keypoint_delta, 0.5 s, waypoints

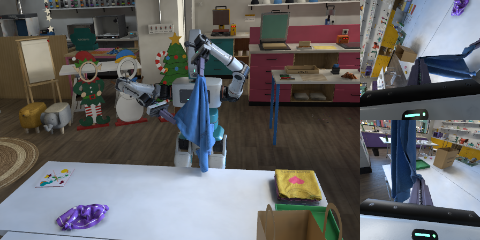R -57 658 1718, 68 32 -67, -70 0 -71, 3. L 89 399 1695, -7 56 -82, -53 68 51, 3. Base. Camera 1725, -1 35 94, 100 4 0

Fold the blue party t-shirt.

R470470539503500505497500499 L527504513476505508476499500 B500500500
